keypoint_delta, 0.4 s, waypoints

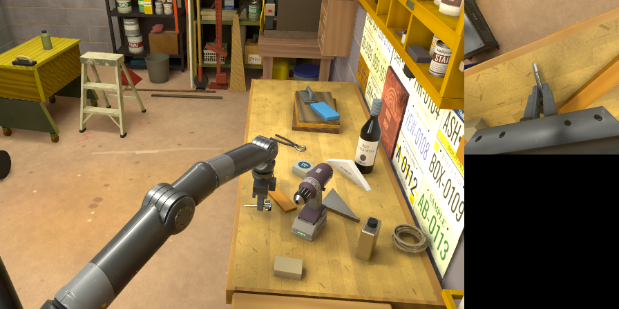R 97 896 1056, -1 100 -1, 18 1 98, 8. Camera 939, 0 55 84, 100 0 0

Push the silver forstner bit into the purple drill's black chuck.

R502443467488499517501499494
